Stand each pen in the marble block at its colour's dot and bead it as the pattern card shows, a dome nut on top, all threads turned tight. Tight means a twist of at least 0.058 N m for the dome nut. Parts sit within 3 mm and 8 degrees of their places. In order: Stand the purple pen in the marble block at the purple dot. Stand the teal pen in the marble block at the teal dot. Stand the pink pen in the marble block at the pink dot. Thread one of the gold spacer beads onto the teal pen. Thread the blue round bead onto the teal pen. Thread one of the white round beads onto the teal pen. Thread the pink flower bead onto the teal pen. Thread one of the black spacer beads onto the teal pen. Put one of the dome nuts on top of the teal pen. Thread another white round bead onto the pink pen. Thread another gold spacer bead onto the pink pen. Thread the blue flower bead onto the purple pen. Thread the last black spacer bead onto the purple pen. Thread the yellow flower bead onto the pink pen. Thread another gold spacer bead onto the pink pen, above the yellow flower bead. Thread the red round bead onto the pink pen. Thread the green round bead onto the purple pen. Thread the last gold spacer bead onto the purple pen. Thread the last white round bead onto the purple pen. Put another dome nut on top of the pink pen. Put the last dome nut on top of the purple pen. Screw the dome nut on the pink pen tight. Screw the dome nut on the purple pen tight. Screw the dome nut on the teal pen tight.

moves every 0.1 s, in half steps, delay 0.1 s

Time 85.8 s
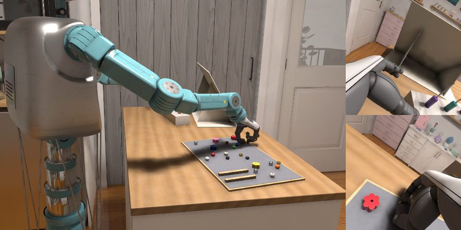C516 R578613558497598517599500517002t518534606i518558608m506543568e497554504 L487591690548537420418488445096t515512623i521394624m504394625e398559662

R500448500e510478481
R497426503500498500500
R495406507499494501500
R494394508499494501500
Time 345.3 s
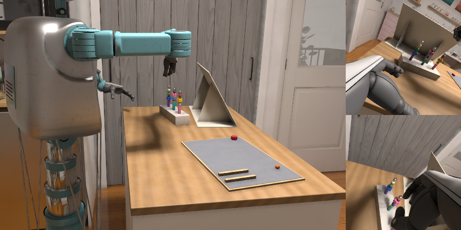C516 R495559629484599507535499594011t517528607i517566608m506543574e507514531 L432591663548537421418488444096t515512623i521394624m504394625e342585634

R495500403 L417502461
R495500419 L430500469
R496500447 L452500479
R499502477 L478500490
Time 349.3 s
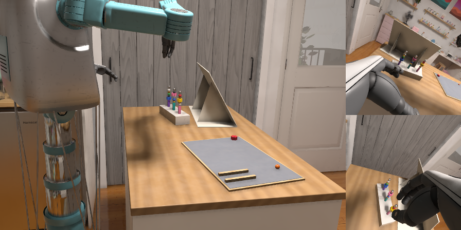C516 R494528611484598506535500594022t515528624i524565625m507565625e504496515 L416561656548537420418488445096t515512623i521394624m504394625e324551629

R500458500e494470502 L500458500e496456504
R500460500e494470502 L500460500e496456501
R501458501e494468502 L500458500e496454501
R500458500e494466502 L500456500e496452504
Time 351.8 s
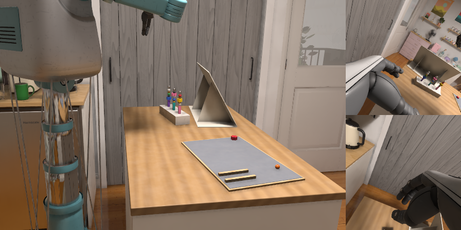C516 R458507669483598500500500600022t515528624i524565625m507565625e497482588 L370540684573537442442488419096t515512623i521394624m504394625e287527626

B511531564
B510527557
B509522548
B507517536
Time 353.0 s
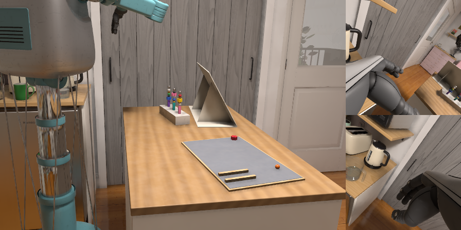C516 R422507701483598496475500597022t515528624i524565625m507565625e482482627 L332540693585537462464488407096t515512623i521394624m504394625e269527618

hold
hold
hold
hold
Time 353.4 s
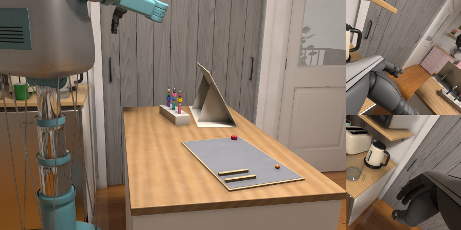C516 R422507701483598496475500597022t515528624i524565625m507565625e482482627 L332540693585537462464488407096t515512623i521394624m504394625e269527618

R503500500
R511504501500498500500
R524508500499496499500e502516490
R537514499499494496500e501526486
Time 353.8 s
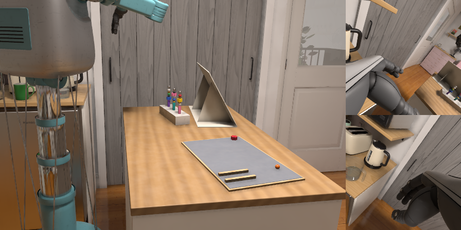C516 R423508701483599495474500596022t515528624i524565625m507565625e482484626 L332540693585537462464488407096t515512623i521394624m504394625e269527618

R551520497499490496500e503530482
R567526494498488494500e504536475
R582534487498486494500e503542468
R593544479498482494500e505542461
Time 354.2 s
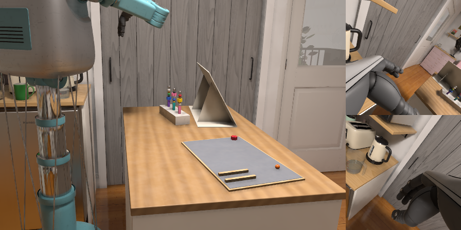C516 R435512700487599493467502594022t515528624i524565625m507565625e483491621 L332540693585537462464488407096t515512623i521394624m504394625e269527618

R605554468496480493500e504546454
R613562456495478494500e503546449
R618568444496478496500e502544445
R621572428498476494500e501542438
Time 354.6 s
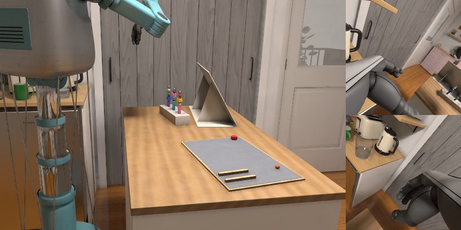C516 R459524692492599489453506588022t515528624i524565625m507565625e484501610 L332540693585537462464488407096t515512623i521394624m504394625e269527618

R619574414499474496500e500538433
R615574401500472497500e501532432
R607570392503474497500e501526432
R596564388504474499500e499520432
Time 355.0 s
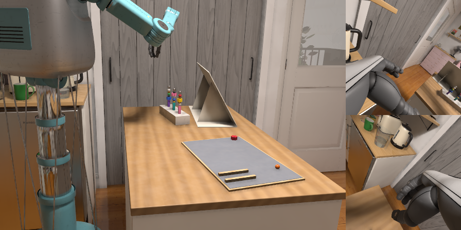C516 R484540673496599488437506578022t515528624i524565625m507565625e484508595 L332540693585537462464488407096t515512623i521394624m504394625e269527618

R588554388506476498500e498514438
R575546391506478498500e498508443
R564538398507480496500e499504448
R554528410509482498500e499502453
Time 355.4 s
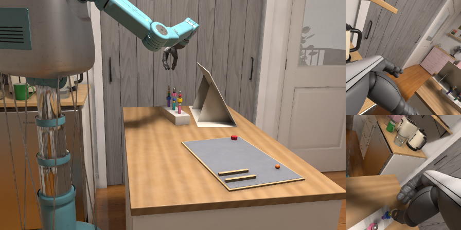C516 R502551650498600493425503567022t515528624i524565625m507565625e484510582 L332540693585537462464488407096t515512623i521394624m504394625e269527618

R542520423507484499500e499500463
R531514438506488498500e499498472
R523510456504492496500e499498477
R512506474501494499500
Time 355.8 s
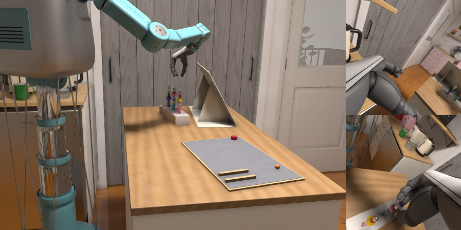C516 R511555635499600500419500559022t515528624i524565625m507565625e484510575 L332540693585537462464488407096t515512623i521394624m504394625e269527618

R504502489
hold
hold
hold
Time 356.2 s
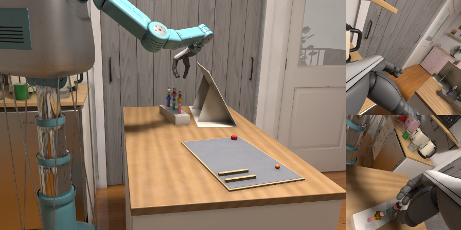C516 R512556633500600500418500557022t515528624i524565625m507565625e484510574 L332540693585537462464488407096t515512623i521394624m504394625e269527618

hold
R501500501
hold
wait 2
R500526500
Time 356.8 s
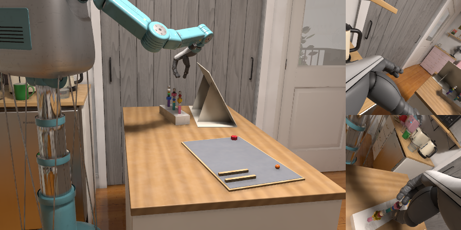C516 R512556633500600500418500557022t515528624i524565625m507565625e484510574 L332540693585537462464488407096t515512623i521394624m504394625e269527618

R500552500
R500560500
R499552501
R500532500
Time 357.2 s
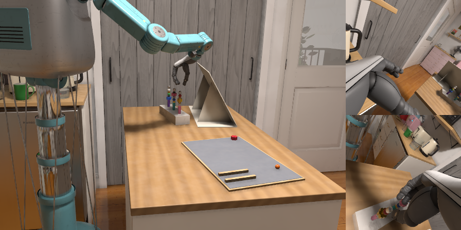C516 R512567633499600500418500557022t515528624i524565625m507565625e482512577 L332540693585537462464488407096t515512623i521394624m504394625e269527618

R500512500
hold
hold
R499512501501500499500
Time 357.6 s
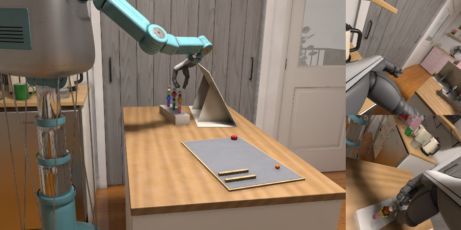C516 R512568633500600500418500557022t515528624i524565625m507565625e482513577 L332540693585537462464488407096t515512623i521394624m504394625e269527618

R499526501
R499528501
R501522501
R501520501
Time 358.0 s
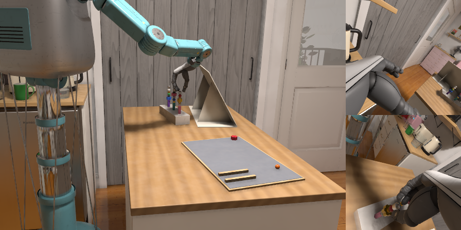C516 R512573633500600500418500557022t515528624i524565625m507565625e481514579 L332540693585537462464488407096t515512623i521394624m504394625e269527618

R500518500
R500510500
R500504500
hold
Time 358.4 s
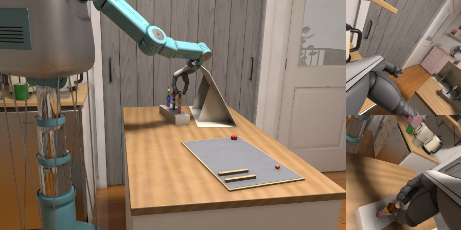C516 R512576633500600500418500557022t515528624i524565625m507565625e481514580 L332540693585537462464488407096t515512623i521394624m504394625e269527618

hold
R500500500500504500500t500503500i500498500m500498500
R500500500500506500500t500505500i500496500m500495500
R500500500500506500500i500496500
R500500500500506500500t500504500i500495500m500495500
